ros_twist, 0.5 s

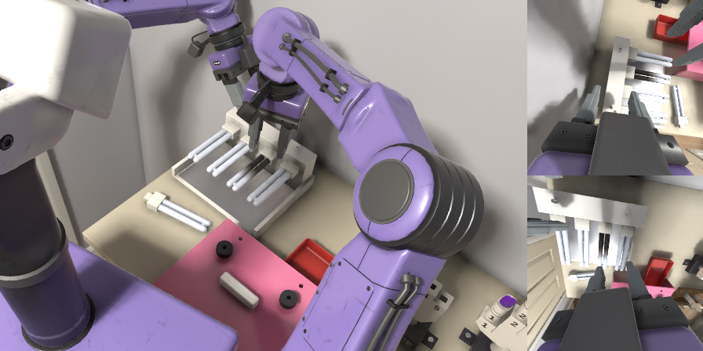R 488 -34 161, -1 0 -100, 11 -99 0, 40. L 598 45 132, -12 -56 -82, -98 22 0, 52. Base. Camera -64 -229 749, 62 22 -75, 45 -89 11

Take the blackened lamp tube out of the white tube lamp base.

right_twist: {linear: {x: 0.068, y: 0.022, z: -0.089}, angular: {x: 0.00, y: 0.00, z: -0.38}}
right_gripper: {position: 0.040}
left_twist: {linear: {x: -0.001, y: -0.001, z: 0.000}, angular: {x: 0.00, y: 0.00, z: 0.00}}
left_gripper: {position: 0.052}
cmd_vel: {linear: {x: 0.000, y: 0.000}, angular: {z: 0.000}}
